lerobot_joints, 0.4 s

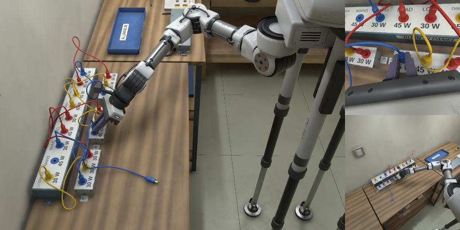R joints 54 88 -104 113 46 -49 59, 829 70 881, 65 23 -73, 33 -94 -1, 13. Torso joints 661. Base. Camera 516 976 1804, 3 -73 -69, -100 -4 -1
{"j1.pos": 53.6, "j2.pos": 88.2, "j3.pos": -103.9, "j4.pos": 113.0, "j5.pos": 46.1, "j6.pos": -48.6, "j7.pos": 58.8, "grip.pos": 12, "t1.pos": 661.3, "forward.pos": 0.0, "left.pos": 0.0, "turn_left.pos": 0.0}

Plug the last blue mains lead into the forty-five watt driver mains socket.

{"j1.pos": 52.9, "j2.pos": 87.0, "j3.pos": -105.7, "j4.pos": 111.6, "j5.pos": 44.7, "j6.pos": -47.6, "j7.pos": 59.3, "grip.pos": 0, "t1.pos": 660.7, "forward.pos": 0.0, "left.pos": 0.0, "turn_left.pos": 0.0}
